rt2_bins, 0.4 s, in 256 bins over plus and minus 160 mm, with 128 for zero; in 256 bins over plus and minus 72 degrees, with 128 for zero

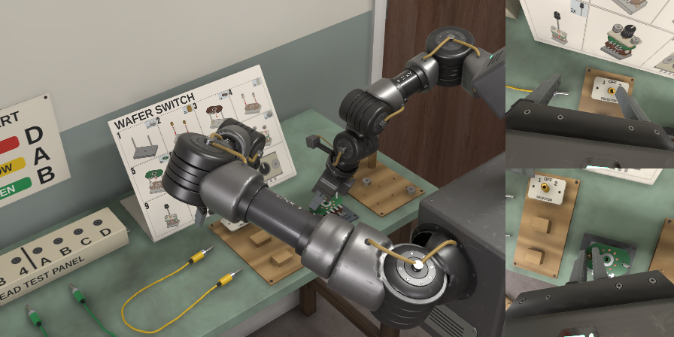R 547 34 73, 38 20 -90, 45 -89 -1, 11. L 661 229 76, 46 0 -89, 0 -100 0, 100. Base. Camera -419 842 1120, 67 -44 -60, -58 -81 -6

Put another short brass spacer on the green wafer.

0 129 128 127 128 128 128 195 128 128 128 128 128 128 23 128 128 128
